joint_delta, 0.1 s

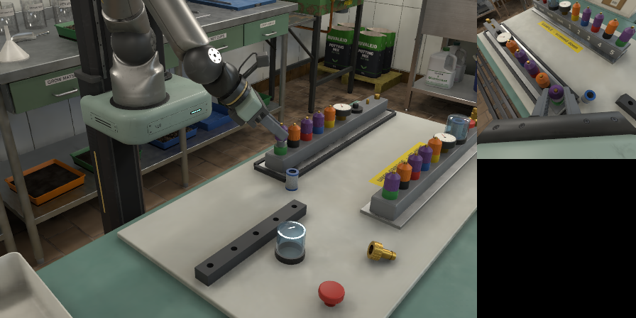R joints 53 30 43 126 60 26 -124, 522 13 110, 44 57 -70, 79 -61 0, 26. Torso joints 530. Camera 1079 -722 542, -59 65 -48, 74 68 0

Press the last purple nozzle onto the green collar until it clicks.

R503510503502504491488476
